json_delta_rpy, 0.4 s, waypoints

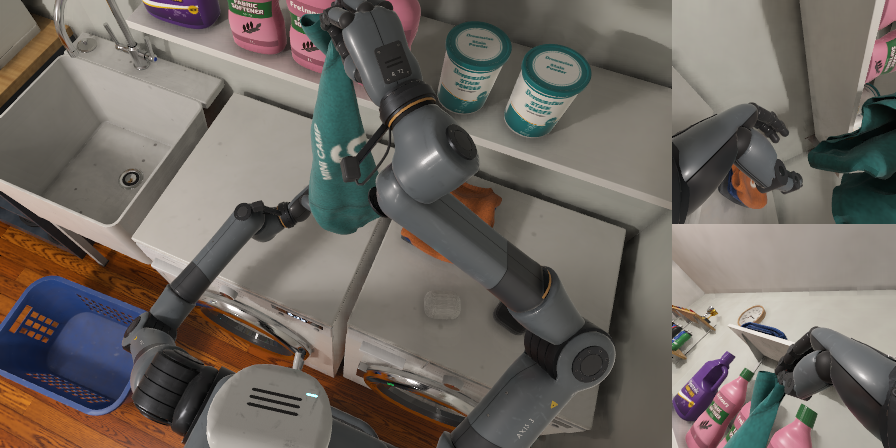R 522 123 730, 58 69 -42, 28 32 91, 0, tips 17 48 119, 24 54 123, 6 57 125, -13 51 121. L 579 128 215, -1 -94 35, -100 0 -1, 60, tips 17 -9 124, 27 -85 125, 6 -85 124, -16 -85 121. Base. Camera 79 -68 1138, 42 18 -89, 39 -92 0

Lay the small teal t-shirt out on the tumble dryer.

{"right": {"position": {"x": -0.2, "y": 0.1, "z": 0.0}, "thumb": {"thumb_x": 4.2, "thumb_y": 22.4, "thumb_z": -12.8}, "index": {"index_x": -1.0, "index_y": -17.0, "index_z": -8.1}, "middle": {"middle_x": 0.0, "middle_y": -11.4, "middle_z": -5.5}, "ring": {"ring_x": -0.3, "ring_y": 0.8, "ring_z": 0.0}}, "left": {"position": {"x": 1.8, "y": -40.1, "z": 30.0}, "rotation": {"roll": -4.1, "pitch": 0.4, "yaw": 0.0}, "thumb": {"thumb_x": 0.7, "thumb_y": -0.1, "thumb_z": 0.0}, "index": {"index_x": -0.2, "index_y": 0.5, "index_z": 0.0}, "middle": {"middle_x": 0.0, "middle_y": -0.2, "middle_z": 0.0}, "ring": {"ring_x": 0.2, "ring_y": 0.5, "ring_z": 0.0}}}
